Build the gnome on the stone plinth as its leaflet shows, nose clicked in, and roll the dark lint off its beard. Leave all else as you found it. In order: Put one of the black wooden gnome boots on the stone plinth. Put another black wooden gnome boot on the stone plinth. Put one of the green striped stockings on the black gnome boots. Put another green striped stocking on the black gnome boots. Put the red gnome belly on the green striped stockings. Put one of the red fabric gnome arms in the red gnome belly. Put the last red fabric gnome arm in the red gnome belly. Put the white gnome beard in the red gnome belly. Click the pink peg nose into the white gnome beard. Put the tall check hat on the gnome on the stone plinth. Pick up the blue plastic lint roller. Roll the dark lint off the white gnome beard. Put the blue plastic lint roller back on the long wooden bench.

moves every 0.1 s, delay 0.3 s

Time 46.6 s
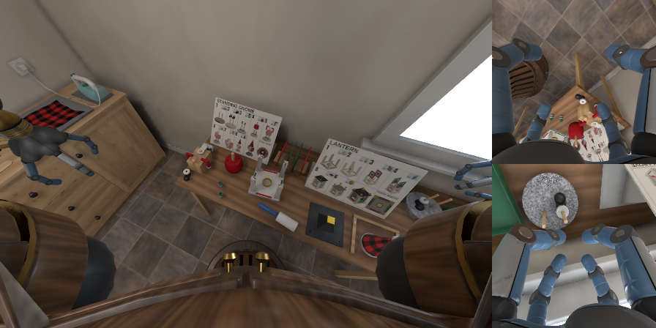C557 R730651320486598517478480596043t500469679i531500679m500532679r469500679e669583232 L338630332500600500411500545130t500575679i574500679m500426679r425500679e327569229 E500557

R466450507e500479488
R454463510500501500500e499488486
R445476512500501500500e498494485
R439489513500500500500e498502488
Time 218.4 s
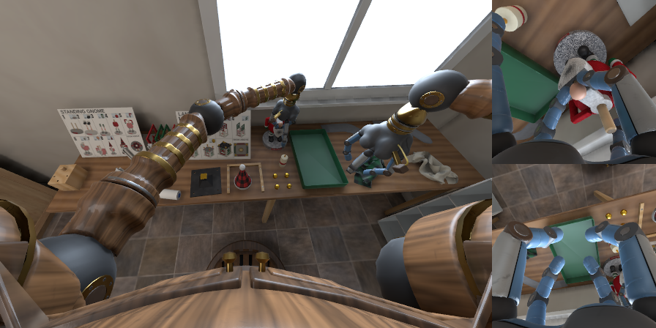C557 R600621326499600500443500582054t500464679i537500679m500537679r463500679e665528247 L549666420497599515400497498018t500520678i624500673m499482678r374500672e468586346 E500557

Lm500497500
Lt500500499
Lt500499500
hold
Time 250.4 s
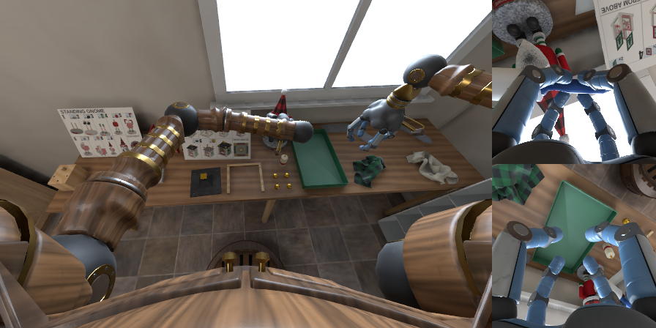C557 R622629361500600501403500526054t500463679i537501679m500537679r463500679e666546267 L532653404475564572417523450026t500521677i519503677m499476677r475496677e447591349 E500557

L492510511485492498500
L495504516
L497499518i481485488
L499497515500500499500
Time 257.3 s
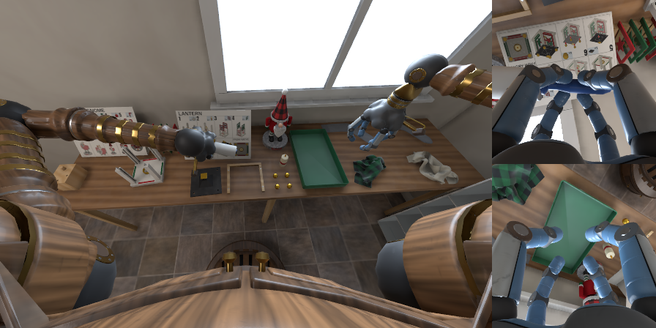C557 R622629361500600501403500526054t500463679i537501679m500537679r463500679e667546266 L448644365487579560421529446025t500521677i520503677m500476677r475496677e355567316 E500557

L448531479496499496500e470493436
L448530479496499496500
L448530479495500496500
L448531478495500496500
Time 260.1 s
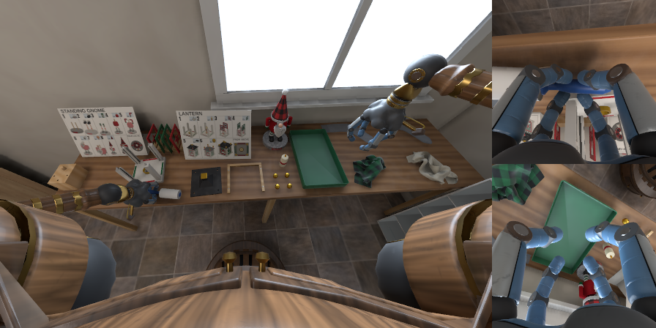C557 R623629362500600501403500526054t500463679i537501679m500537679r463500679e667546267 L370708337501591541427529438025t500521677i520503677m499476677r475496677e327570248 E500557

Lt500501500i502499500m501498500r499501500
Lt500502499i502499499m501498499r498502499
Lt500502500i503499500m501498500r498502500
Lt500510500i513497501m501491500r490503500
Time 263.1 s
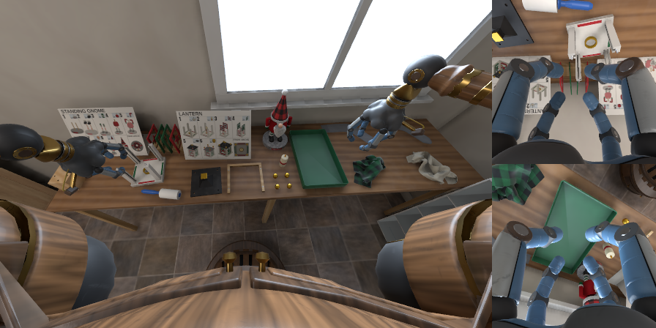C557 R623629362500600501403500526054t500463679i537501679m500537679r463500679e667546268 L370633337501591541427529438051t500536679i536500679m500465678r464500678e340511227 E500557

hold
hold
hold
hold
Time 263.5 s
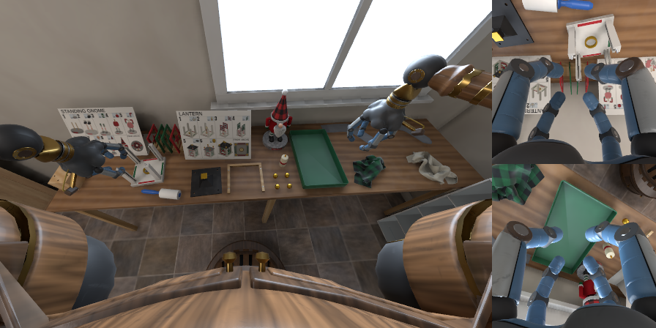C557 R623629362500600501403500526054t500463679i537501679m500537679r463500679e667546268 L370633337501591541427529438051t500536679i536500679m500465678r464500678e340511226 E500557

hold
hold
hold
hold
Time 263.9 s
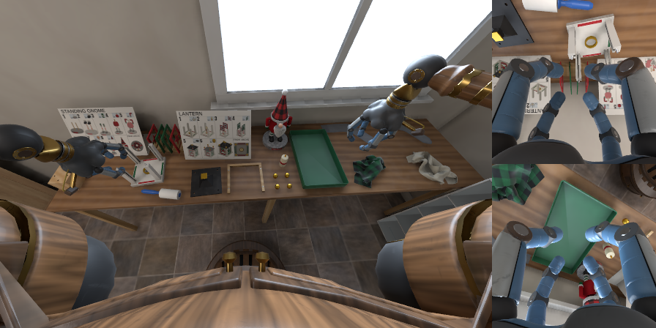C557 R623629362500600501403500526054t500463679i537501679m500537679r463500679e667546268 L370633337501591541427529438051t500536679i536500679m500465678r464500678e340511226 E500557

done
